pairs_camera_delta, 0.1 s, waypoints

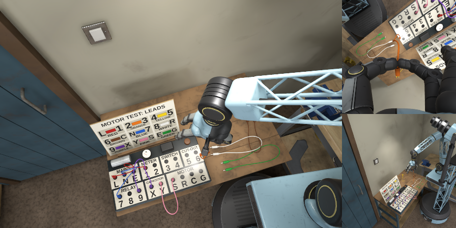R 129 84 749, 6 42 90, -94 -29 19, 0, tips 0 -15 158, 30 99 174, 0 6 162, -30 99 174. Camera 1172, -6 -42 -91

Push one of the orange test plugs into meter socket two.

position x=-22 y=+7 z=+18 rotation rx=-1.6 ry=-1.7 rz=+1.4 thumb thumb_x=+0 thumb_y=+4 thumb_z=-2 index index_x=+0 index_y=+2 index_z=-1 middle middle_x=+0 middle_y=-7 middle_z=-4 ring ring_x=+0 ring_y=+2 ring_z=-1
